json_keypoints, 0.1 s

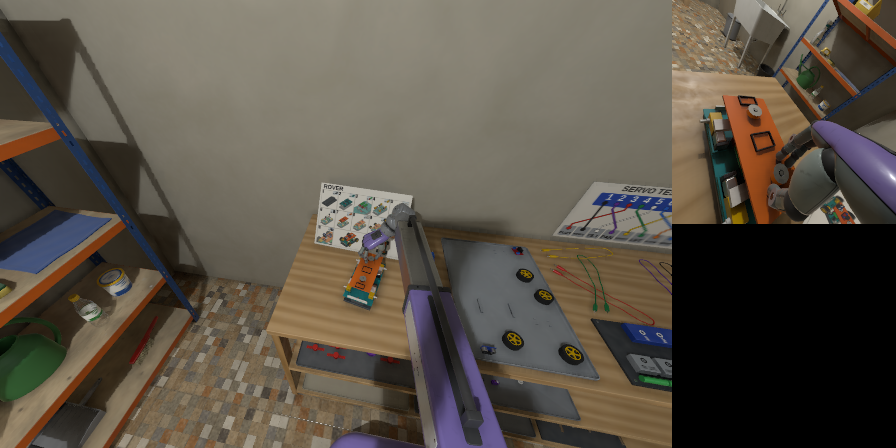R 736 156 909, 2 -1 -100, -38 93 -1, 32, tips 15 24 122, 24 71 123, 6 71 123, -8 31 78, -18 32 70. Base. Camera 40 185 1680, 75 13 -65, 17 -99 0
{"arm": {"points": [733.6, 156.4, 1029.4, 745.3, 131.7, 909.7, 725.7, 179.7, 909.1], "thumb": [14.7, 24.3, 121.7], "index": [24.1, 71.4, 123.0], "middle": [6.0, 70.8, 122.7], "ring": [-8.2, 31.0, 78.2], "little": [-18.2, 32.3, 70.4]}, "base": [0.0, 0.0, 0.000]}

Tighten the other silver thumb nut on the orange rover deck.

{"arm": {"points": [735.6, 156.7, 1030.0, 754.1, 139.6, 910.3, 719.2, 173.1, 909.8], "thumb": [14.7, 26.8, 121.7], "index": [24.2, 68.4, 123.0], "middle": [6.0, 68.3, 122.7], "ring": [-8.3, 30.5, 77.0], "little": [-17.8, 31.9, 70.5]}, "base": [-0.2, 0.2, 0.000]}
